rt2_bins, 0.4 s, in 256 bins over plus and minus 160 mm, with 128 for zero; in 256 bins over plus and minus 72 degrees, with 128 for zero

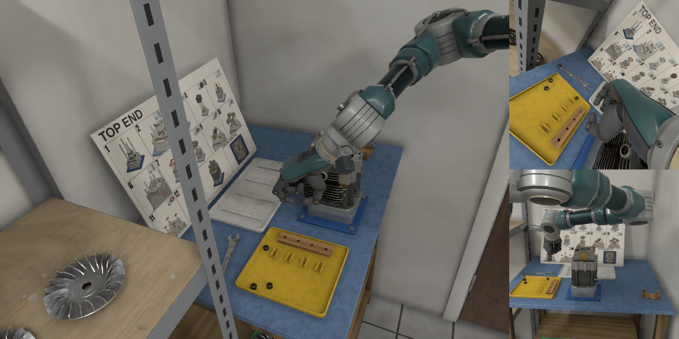R 525 -57 939, 4 0 -100, 97 22 4, 7, tips 18 31 107, 18 63 108, 7 43 74, -10 40 66, -21 39 60. Base. Camera 307 493 1443, 41 -72 -57, -90 -43 -10

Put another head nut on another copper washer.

0 147 179 77 128 129 155 237 128 128 128 128 128 128 128 128 128 128 128 128 128 128 128 128 128 128
